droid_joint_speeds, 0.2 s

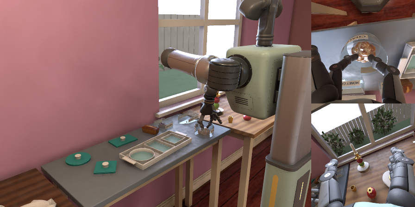R joints -36 4 83 136 -59 14 160, 317 -521 274, 100 -3 -7, -5 -95 -30, 126, tips 0 -75 145, 23 74 147, 0 74 147, -23 74 147. L joints 96 -5 -111 104 -69 -6 101, 395 -84 53, 12 -1 -99, 11 99 0, 22, tips 0 21 145, 23 -102 129, 0 -19 146, -23 -102 129. Torso joints 752. Base. Camera -482 1011 631, 74 -61 -30, -64 -77 -1

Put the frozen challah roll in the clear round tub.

[0.00, 0.00, 0.00, 0.00, 0.00, 0.00, 0.00, 0.00, 0.000, 0.000, 0.000, 0.000, 0.000, 0.000, 0.000, 0.000, 0.000, 0.000, 0.000, 0.000, 0.03, 0.02, 0.03, 0.04, -0.03, 0.02, 0.02, 0.82, 0.000, 0.000, 0.000, 0.000, 0.000, 0.000, 0.000, 0.006, 0.003, 0.000, 0.000, 0.000, 0.000, 0.000, 0.000, 0.00]
